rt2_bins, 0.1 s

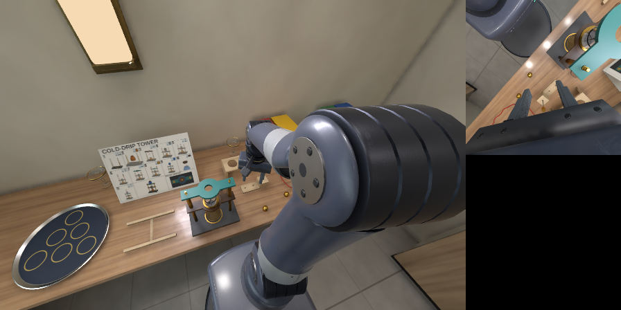R 343 -60 288, -1 1 -100, 49 87 0, 52. Base. Camera 16 128 803, 66 -22 -72, -31 -95 0

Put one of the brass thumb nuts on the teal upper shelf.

0 127 120 111 129 128 138 134 128 128 128
